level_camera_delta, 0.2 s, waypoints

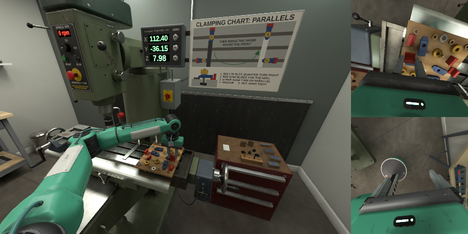R 538 172 -30, 0 100 0, 85 0 -53, 110. L -17 492 569, 0 100 1, -97 0 23, 29. Base. Head 32 24. Camera 552, 0 41 91, 100 0 0

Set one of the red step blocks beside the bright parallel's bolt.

R500500500500500500500 L476492525500501500471 B500500500
